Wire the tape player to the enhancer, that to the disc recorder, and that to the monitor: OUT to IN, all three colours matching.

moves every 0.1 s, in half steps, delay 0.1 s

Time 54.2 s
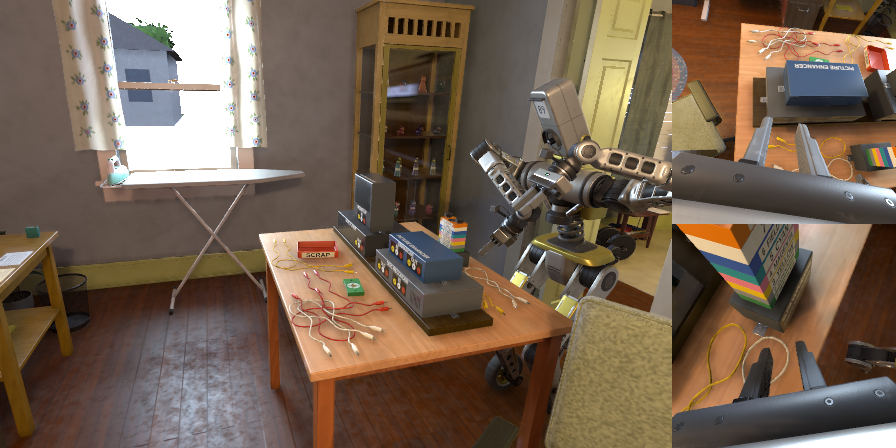C518 R634635588454581537562500578030e638552625 L624571513432573497496500600030e730549499

hold
R500500500
hold
R500502502500500500490
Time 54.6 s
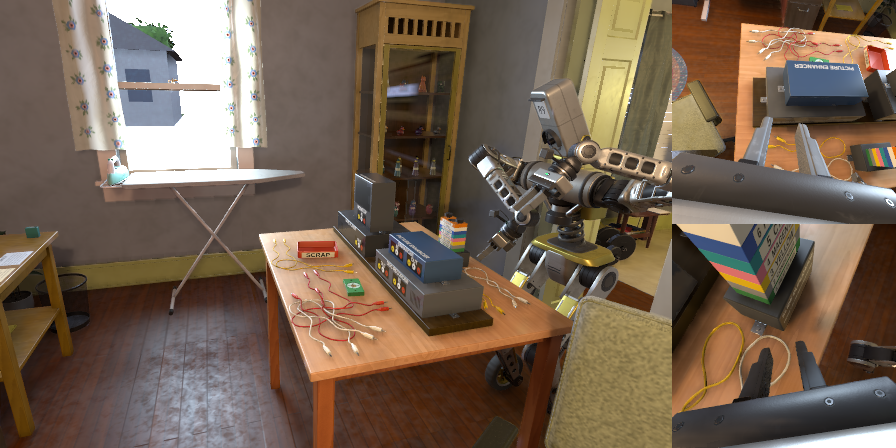C518 R634636588454581537562500578030e638553624 L624571513431573497496500600030e730549499

R497516506e487520507
R491530509500502498500e477538512
R489540509e483538508
R491540509e490530503
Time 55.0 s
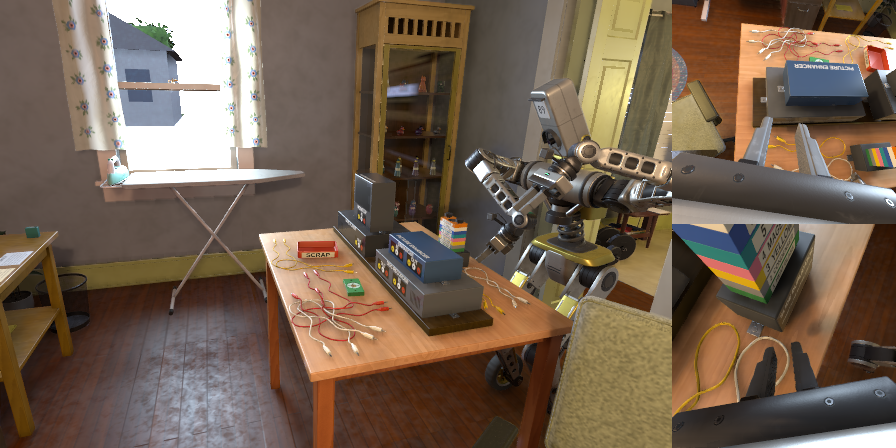C518 R633641589455581537563499578020e636557626 L624571513432573497496500600030e730549499

R496536504e494526501
R498526502e496524498
R500514500e496518500
Re498508500
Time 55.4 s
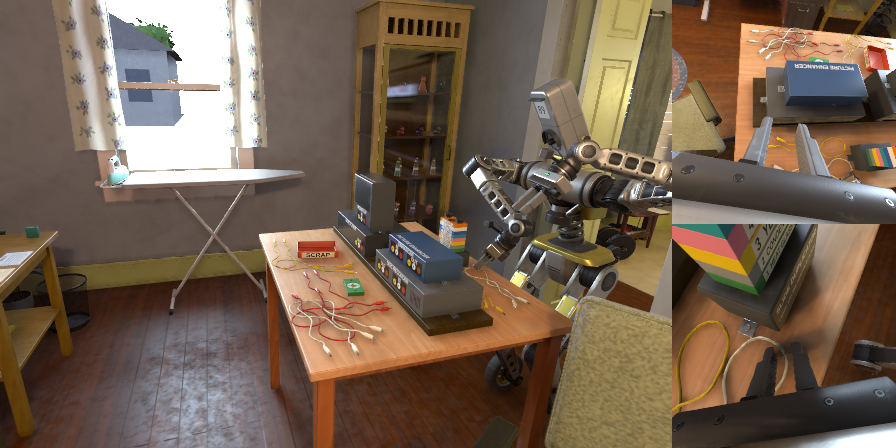C518 R632647590455581537563499578020e634563626 L624571513431573497496500600030e730549499

R500500500
R500500500498500500480
hold
hold
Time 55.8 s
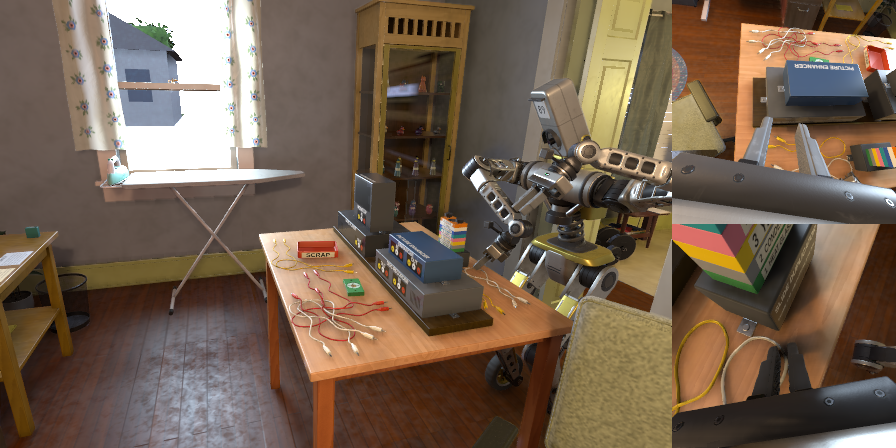C518 R632648590455581536563500578002e634564626 L624571513432573497496500600030e730549499

hold
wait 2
R500496500500500500506
R502492498
R506484495
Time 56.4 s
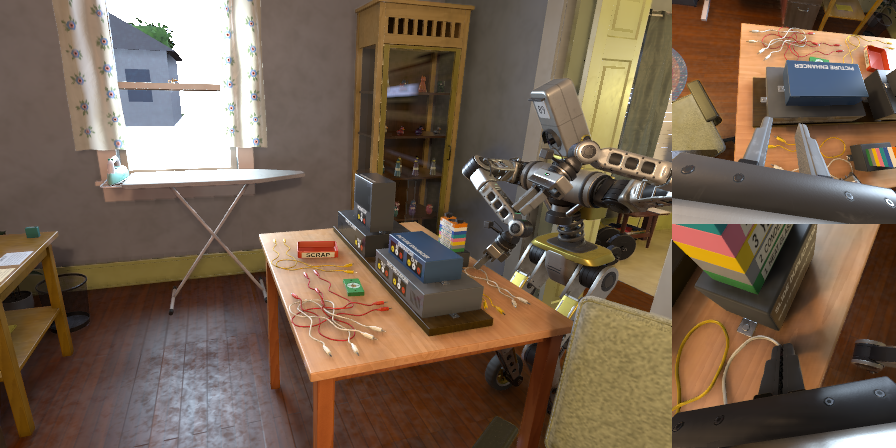C518 R632647590455581536563500578003e634563626 L624571513432573497496500600030e730549499

R507476493500498500500
R509466493500496498500
R513456491500496498500
R515446488500494498500
